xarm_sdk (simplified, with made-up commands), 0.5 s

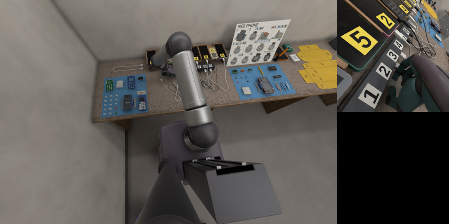R 621 30 15, 1 -4 -100, 8 -100 4, 4, tips 16 33 106, 18 58 108, 6 45 63, -10 42 56, -22 41 51. Base. Camera -3 147 793, 36 -5 -93, -13 -99 0
arm.set_servo_cartesian([620.8, 30.0, 14.7, 177.8, -0.3, 4.7])
arm.set_gripper_position(35)
arm.move_thumb(16.5, 32.7, 106.4)
arm.move_index(18.2, 58.4, 108.1)
arm.move_middle(6.2, 44.8, 62.5)
arm.move_ring(-9.9, 42.3, 56.1)
arm.move_little(-21.7, 41.3, 51.1)
base.move(0.0, 0.0, 0.0)

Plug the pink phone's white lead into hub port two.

arm.set_servo_cartesian([629.2, 31.9, 15.9, 177.9, -0.4, 4.7])
arm.set_gripper_position(0)
arm.move_thumb(20.1, 56.3, 91.9)
arm.move_index(24.5, 33.5, 90.1)
arm.move_middle(6.2, 44.7, 63.0)
arm.move_ring(-10.0, 42.6, 55.7)
arm.move_little(-21.4, 41.3, 51.2)
base.move(0.2, 0.0, 0.0)
